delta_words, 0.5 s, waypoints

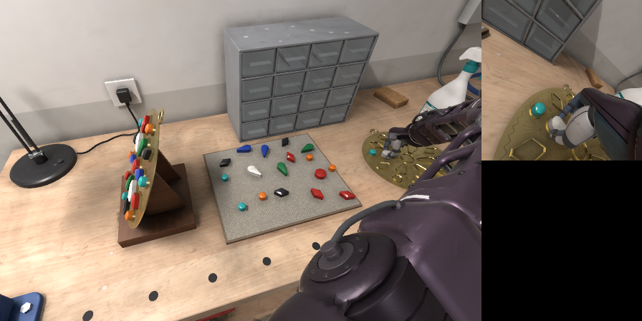R 446 507 520, 1 100 0, 17 -1 99, 10, tips 12 23 104, 13 53 105, 6 38 53, -8 36 47, -18 35 43. Base. Head -43 46. Camera 1407, 0 72 69, 100 0 0

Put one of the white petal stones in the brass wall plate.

R left 1 up 3 tipaway 0 open 3t500497500i500504500m500500500r500500500l500500501 B500500500 E501500
